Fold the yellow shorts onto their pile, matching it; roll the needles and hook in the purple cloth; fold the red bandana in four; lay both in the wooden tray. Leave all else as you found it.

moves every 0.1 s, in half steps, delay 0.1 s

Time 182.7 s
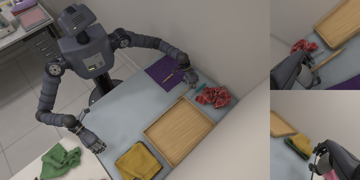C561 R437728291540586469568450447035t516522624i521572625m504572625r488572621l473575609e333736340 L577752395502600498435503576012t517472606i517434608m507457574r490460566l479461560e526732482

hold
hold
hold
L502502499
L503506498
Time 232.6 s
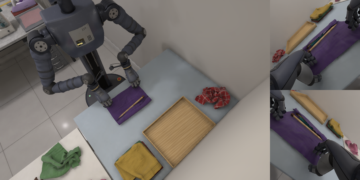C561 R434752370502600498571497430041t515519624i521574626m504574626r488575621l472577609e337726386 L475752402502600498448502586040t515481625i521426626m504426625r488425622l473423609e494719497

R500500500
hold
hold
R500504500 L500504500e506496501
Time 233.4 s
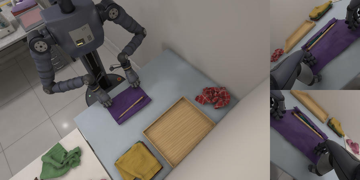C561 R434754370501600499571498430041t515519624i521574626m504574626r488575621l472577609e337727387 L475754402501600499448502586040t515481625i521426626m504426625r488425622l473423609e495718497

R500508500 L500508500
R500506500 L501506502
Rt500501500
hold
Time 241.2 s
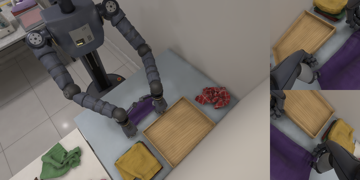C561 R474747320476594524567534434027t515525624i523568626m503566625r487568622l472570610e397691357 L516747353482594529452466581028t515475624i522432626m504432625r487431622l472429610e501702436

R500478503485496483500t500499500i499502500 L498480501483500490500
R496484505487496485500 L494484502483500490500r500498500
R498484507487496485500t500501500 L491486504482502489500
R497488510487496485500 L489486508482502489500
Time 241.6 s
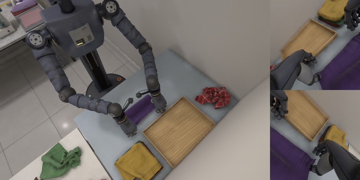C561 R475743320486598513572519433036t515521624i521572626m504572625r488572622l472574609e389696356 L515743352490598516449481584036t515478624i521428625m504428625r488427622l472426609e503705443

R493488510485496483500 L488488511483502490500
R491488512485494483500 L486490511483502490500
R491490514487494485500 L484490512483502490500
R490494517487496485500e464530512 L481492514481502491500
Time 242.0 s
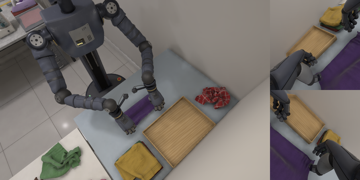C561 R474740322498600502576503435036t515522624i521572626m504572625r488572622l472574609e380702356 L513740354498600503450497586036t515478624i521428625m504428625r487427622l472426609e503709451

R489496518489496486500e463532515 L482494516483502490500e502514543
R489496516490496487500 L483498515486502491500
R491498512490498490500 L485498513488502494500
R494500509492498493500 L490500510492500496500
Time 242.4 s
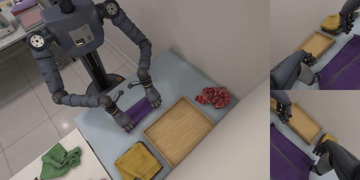C561 R472739325508599494577490437036t515522624i521572626m504572625r488572622l472574609e372708358 L509739357505599491452511587036t515478624i521428625m504428625r487427622l472426609e503713459

R496500508 L494500505496500498500
R498500504499500498500
hold
R500500500
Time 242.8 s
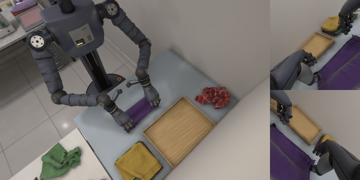C561 R471739327511599491577486438036t515522624i521572626m504572625r488572622l472574609e369709359 L508739357507599488452514587036t515478624i521428625m504428625r487427622l472426609e502714462

hold
hold
Lt515495500i500488501m500495501r500499500
Lt540474492i502463496m500474503r499488501l499496500
Lt551453477i504445484m500449498r498470500l495482497
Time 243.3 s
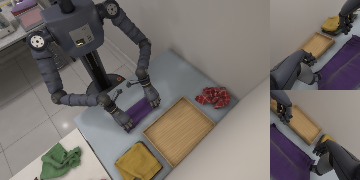C561 R471739327511599491577486438036t515522624i521572626m504572625r488572622l472574609e369709359 L508739357506599488452513587038t523476625i521421626m504425626r487427622l472426609e502714462

Lt536439461i505448476m500437485r496441486l491466488
Lt502438455m501452480r496443477l491463482
Lt489460469m501475484r497462477l493471480
Lt490483487i501492492m500489491
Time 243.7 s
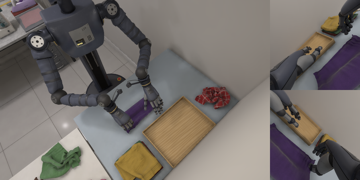C561 R471739327511599491577486438036t515522624i521572626m504572625r488572622l472574609e369709359 L508739357506599488452513587030t568406579i526363604m504358613r483364607l463389596e502714462

Lt491496500m500491491r500495494l499493493
Lt495498501
Rt515505501i500510500m500504502r500501500 Ll500498498
Rt540526492i502533496m500521504r499512501l499504500
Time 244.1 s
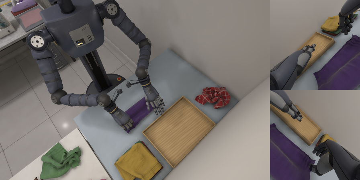C561 R471739327511599491577486438036t516522624i521572626m504572625r488572622l472574609e369709359 L508739357506599488452513587029t557397575i527357597m504347603r483356598l461378586e502714462

Rt551547477i504553486m500556495r497539498l495517498
Rt536561461i505556474m500570479r496556487l492530492
Rt501562455i503535479m500555474r496556476l491537483
Rt487541468l494527483
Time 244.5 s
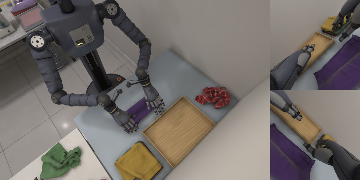C561 R471739327511599491577486438045t572574596i526631608m504636617r484620617l466598605e369709359 L508739357506599488452513587029t555396575i527357597m504346602r483356597l460377585e502714462

Rt488517487i501507493m500509491l497515487
Rt492504499i501505495r500505494l498506494
Rt497501501r500502497l498506494
Rl499504496
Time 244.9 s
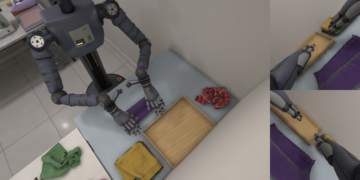C561 R471739327511599491577486438029t557603574i527642598m504652603r483644599l461620589e369709359 L508739357506599488452513587029t555396575i527357597m504346602r483356597l460377585e502714462

hold
Rl500501499
Rt501500500l500500499
L498500501
R496504508499500498500 L495504506497500500500
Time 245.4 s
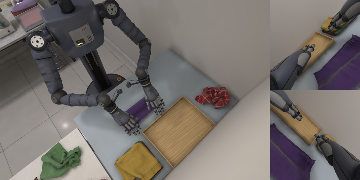C561 R471739327511599491577486438029t557604574i527643597m504653602r483645597l460623585e369709359 L508739357506599488452513587029t555396575i527357597m504346602r483356597l460377585e502714462

R490508517496500495500t499500500 L487508512495500496500
R482518533494498492500t498501500 L477516522491500494500
R475526543492498489500 L467526529488502494500
R472532550490498487500t499500500 L462534533485502493500
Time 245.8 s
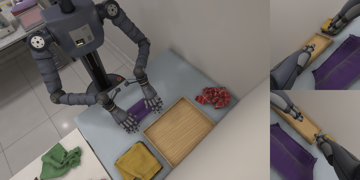C561 R469742331515598488577481439029t557604574i527643597m504653602r483645597l460623585e365712361 L505742361509598483452519586029t555396575i527357597m504346602r483356597l460377585e501716466

R472536550490500487500 L463536535484502492500
R473540547489500488500 L465540536486500491500
R472542543489498488500 L466542535486500491500
R474544539492498489500 L467544532488502494500
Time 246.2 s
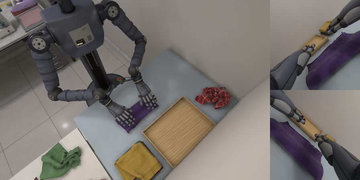C561 R463750341524595480575469441030t556603574i527643597m504653602r483645597l460623585e354720370 L497749368515595472455531583029t555396575i527357597m504346602r483356597l460377585e495721479

R476544538494500492500t499501500e462520540 L471546531492502496500
R477546532496500495500 L474548529496500498500e475508536
R477548527 L477548527
R483540520 L483538520
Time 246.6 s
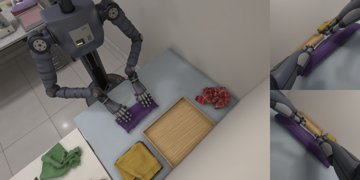C561 R458759349530593477573462443029t556604574i527643597m504653602r483645597l460623585e346725379 L491759374518593467456537582029t555396575i527357597m504346602r483356597l460377585e488724489

R488526514t501500500 L488526514
R495514506 L496514508
L500506503500500500500
R500500500t499500500
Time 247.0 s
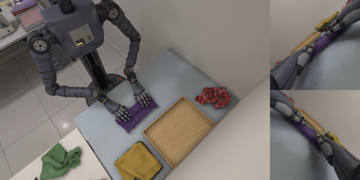C561 R456764351530593477573462443029t557604574i527643597m504653602r483645597l460623585e343726383 L489764377517593467456537582029t555396575i527357597m504346602r483356597l460377585e484725492

hold
hold
R500502500 L500502500
R500508500t499501500 L500506500
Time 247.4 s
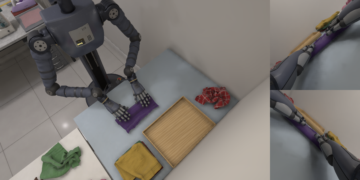C561 R456764351530593477573462443029t556604574i527643597m504653602r483645597l460623585e343726383 L489764376518593467456537582029t555396575i527357597m504346602r483356597l460377585e484725492

R500510500t501500500 L500510500
R500510500t501500500 L500510500
R500510500t499500500 L500510500
R500510500t501500500 L500510500
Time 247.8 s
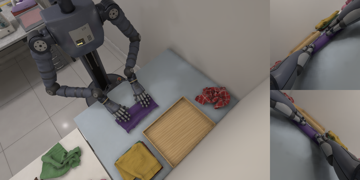C561 R456766351530593477573462443029t557604574i527643597m504653602r483645597l460623585e343726384 L489766376518593467456537582029t555396575i527357597m504346602r483356597l460377585e483726492

Rt500499500
Rt500500501 L500502500
Rt499500500
hold
hold
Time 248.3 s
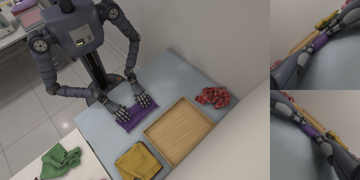C561 R456767351530593477573462443029t556604574i527643597m504653602r483645597l460623585e343727385 L489767376518593467456537582029t555396575i527357597m504346602r483356597l460377585e483726492

R499502498 L500502500
hold
R500504500 L500504500
L500504500
L500504500
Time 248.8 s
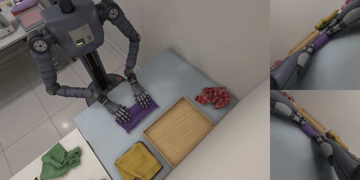C561 R456768351530593477573462443029t555604574i527643597m504653602r483645597l460623585e343727385 L489768376518593467456537582029t555396575i527357597m504346602r483356597l460377585e483726492

hold
hold
R497500502 L496500505t501500500l499500501
R493500508 L494500509
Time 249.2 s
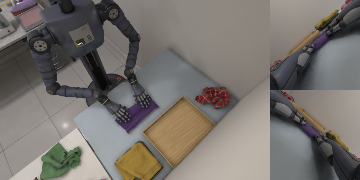C561 R456768351530593477573462443029t555604574i527643597m504653602r483645597l460623585e343727385 L489768376518593467456537582029t555396574i527357597m504346602r483356597l460377585e483726492

R491500512 L491500512
R488498514 L488498514t501501500l500501501
R486498515 L486498515
R486500515 L487498517t499500500
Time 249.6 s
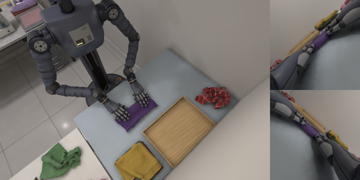C561 R454768353530593477573462443029t555604574i527643597m504653602r483645597l460623585e341727386 L487768379517593467456537582029t556396574i527357597m504346602r483355597l460377585e481726494

R487498517 L487498517
R489498516 L488498514
R490500513 L490500513
R492500509 L492500509
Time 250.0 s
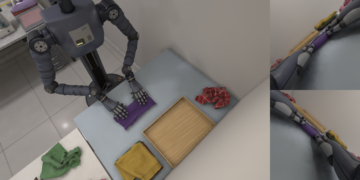C561 R451767357530593477573462443029t555604574i527643597m504653602r483645597l460623585e338727389 L484768382518593467456537582029t555396574i527357597m504346602r483355597l460377585e480726497

hold
hold
hold
R498500504 L498502504
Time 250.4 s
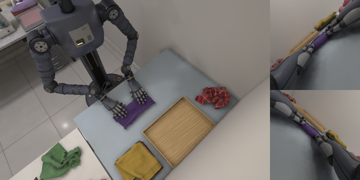C561 R450767358530593477573462443029t555604574i527643597m504653602r483645597l460623585e337727389 L483767383518593467456537582029t555396574i527357597m504346602r483355597l460377585e479726499

R495502506 L495502506
R492502509 L493502510e503498508
R490502513 L490504513
R489502516e488498504 L488504514
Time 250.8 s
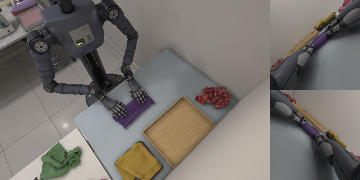C561 R449768359530593477573462443030t555604574i527644596m504653602r483645597l460623585e336728390 L482768384518593467456537582029t555396574i527357597m504346602r483355597l460377585e479726500

R486502515i499500501 L485502516
R485502516 L485500516
R487500517 L487500517r499500501l501500500
R487500517i500499501 L487500517
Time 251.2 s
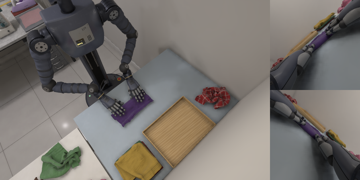C561 R446768362530593477573462443030t555604574i526645596m504653602r483645597l460623585e333727392 L479768387518593467456538582030t555396574i527356596m504346602r483355597l460377585e477726503

R486500515i500500499 L487500517
R486498515i501500500 L486498515
R488498514i500498501 L488498514r500502502
R491498512i500498502 L491498512
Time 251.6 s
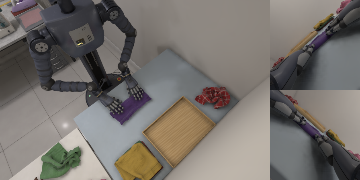C561 R443768366530593477573462443030t555604574i526645595m504653602r483645597l460623585e330727394 L477768391518593467456537582030t555396574i527356597m504346602r482354597l461377585e475725506

R495498506i500499501 L495498506
L497500502
hold
hold
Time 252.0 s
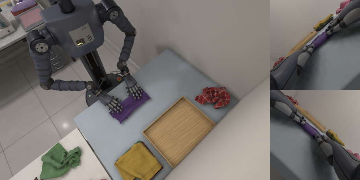C561 R442767367530593477573462443030t555604574i527644596m504653602r483645597l460623585e329727396 L475767393518593467456537582030t555396574i527357597m504346602r482356598l461377585e475725507

Lr500500499
R500496500 L500498500
R503484498502500503500 L503486498503500500500
R505470494504500505500 L507470492505500504500
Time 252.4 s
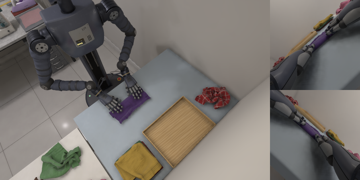C561 R442767367529593477573463443030t555604574i527644597m504653602r483645597l460623585e329727395 L475767393517593467456537582030t555396574i527357597m504346602r482356597l461377585e475725507

R512452486506500508500 L512452486509500506500
R516442481510500513500 L516440481512500506500e545498460
R519438479512500516500 L518436477518502507500
R519440476513498518500e551486438 L519438476521502512500
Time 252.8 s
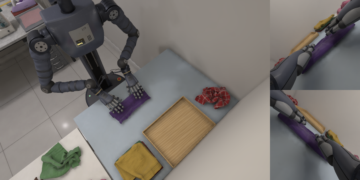C561 R444756364522596482576471441029t555604574i527644597m504653602r483645597l460623585e333726388 L478756390514596474455529584029t555396574i527357597m504346602r482356597l461377585e481724502

R523440473516498518500e560480436 L520440473521502512500
R523444471516498518500 L520444473521502512500
R519456476512498516500 L516456478519502509500
R514468482508498511500 L511470484512502506500
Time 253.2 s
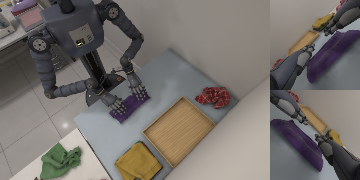C561 R449744359510599493579488440030t555604574i527644597m504653602r483645597l460623585e345723376 L482744385505599489454512588029t555396574i527357597m504346602r482356597l461377585e490723488

R506482491 L507484492507500502500
R500494497501500502500
R500500500 L498498501500500500500
hold
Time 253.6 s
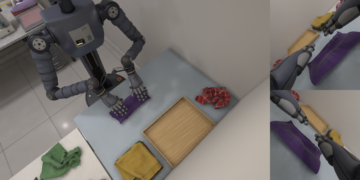C561 R450741357506600496580493440029t555604574i527644597m504653602r483645597l460623585e351721372 L483741384503600494454507589029t555396574i527357597m504346602r482356597l461377585e492723481

hold
hold
Lt504502501i499501502m500501500
Lt519519511i498509510m500507506r501502503
Lt522548530i496518517m500517514r502511511l501503504
